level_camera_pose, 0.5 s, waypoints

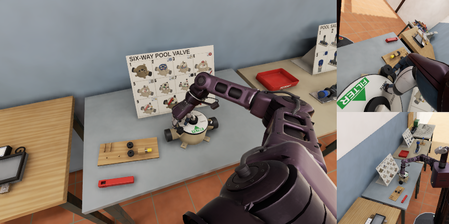R 52 540 408, 0 100 0, -88 0 -47, 19, tips 13 18 104, 13 64 105, 5 37 63, -8 34 55, -18 33 50. Base. Camera 1462, 0 75 67, 100 0 0
R513635352500600500412500453019t500500500i500500500m500500500r500500500l500500500 B500500500

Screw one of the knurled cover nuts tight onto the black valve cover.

R510635342500600500412500453018t501500500i500496500m500500499r500500499
